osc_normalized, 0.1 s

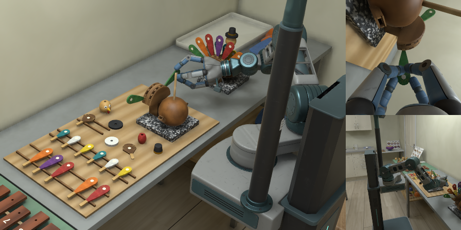R 516 -206 144, 75 61 -27, 46 -19 87, 21, tips 0 -7 156, 14 0 156, 0 33 157, -32 0 157. Base. Camera -515 1151 1114, 51 -66 -56, -76 -64 6

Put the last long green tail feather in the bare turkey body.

[0.000, 0.000, 0.000, 0.000, 0.000, 0.000, 0.77, 0.000, -0.027, 0.011, 0.020, 0.000, 0.007, 0.000, 0.009, 0.006, 0.000, 0.000, 0.000, 0.000, 0.000, 0.000]
